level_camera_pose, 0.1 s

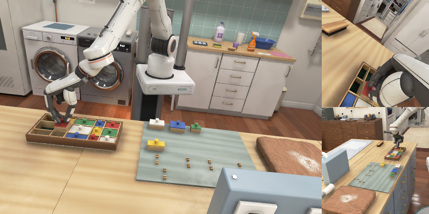R -319 495 737, -1 100 -1, -100 -1 5, 4, tips 21 53 176, 34 78 178, 9 78 177, -15 61 79, -31 59 72. Base. Camera 579, 6 48 88, 99 -12 0
R420624434499600499400499505004t500500500i500500500m500500500r500500500l500500500 B500500500

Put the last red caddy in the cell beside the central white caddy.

R420625434499600499400499506000t502517495i498491497m499493497r500501500l501499501
